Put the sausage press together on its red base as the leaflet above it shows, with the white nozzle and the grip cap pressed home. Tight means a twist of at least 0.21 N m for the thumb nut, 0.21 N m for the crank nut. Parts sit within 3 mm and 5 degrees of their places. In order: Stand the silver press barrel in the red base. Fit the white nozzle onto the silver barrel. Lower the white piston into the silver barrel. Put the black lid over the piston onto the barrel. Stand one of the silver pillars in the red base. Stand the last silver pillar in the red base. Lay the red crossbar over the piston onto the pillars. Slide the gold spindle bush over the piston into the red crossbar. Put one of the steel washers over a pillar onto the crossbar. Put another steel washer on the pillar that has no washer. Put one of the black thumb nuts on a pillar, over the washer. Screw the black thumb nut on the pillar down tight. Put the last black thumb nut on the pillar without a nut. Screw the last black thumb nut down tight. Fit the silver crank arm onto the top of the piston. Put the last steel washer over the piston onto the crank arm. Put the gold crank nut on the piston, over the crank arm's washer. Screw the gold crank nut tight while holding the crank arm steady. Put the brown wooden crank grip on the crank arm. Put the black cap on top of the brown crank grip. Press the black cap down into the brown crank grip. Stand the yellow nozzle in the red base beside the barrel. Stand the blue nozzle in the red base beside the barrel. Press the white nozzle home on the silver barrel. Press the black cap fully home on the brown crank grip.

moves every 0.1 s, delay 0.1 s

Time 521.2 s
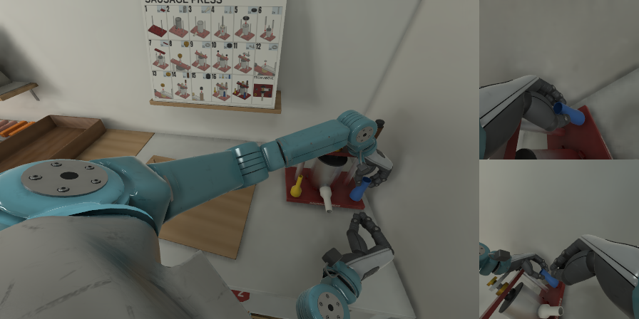C542 R571599308520506598598501480000t514542623i522550625m504550625e575604208 L595611345501600503400501492019t515469624i524436625m506436625e503573324 E547542

L500504500
hold
hold
hold
L500503500
L500505500t501487496i498507498m500507497
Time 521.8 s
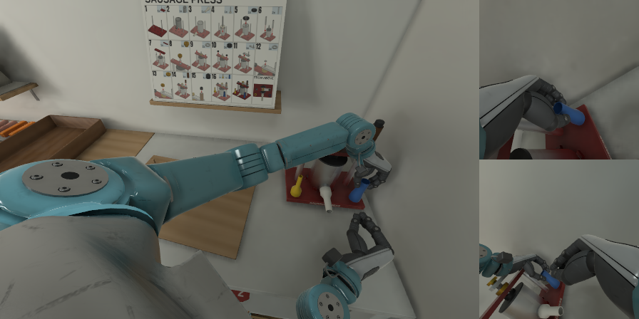C542 R571599308520506598598501480000t514542623i522550625m504550625e575604208 L595612345501600503400501492019t515469624i524436625m506436625e503574324 E547542

L500505500t500496499i499502499m500502499
L500503500t500501500i500499500m500499500
Lt500501500i501499500
Lt500502500i501498500m500498500
Lt500502500i500497500m500498500
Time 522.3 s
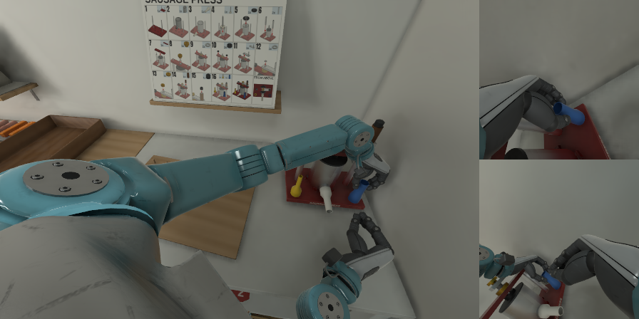C542 R571599308520506598598501480000t514542623i522550625m504550625e575604208 L595614345501600503400501492022t515471624i524434625m506434625e503575323 E547542

Lt500506500i500494500m500494500
Lt500507500i500494500m500494500
Li500496500m500495500
hold
L500495500
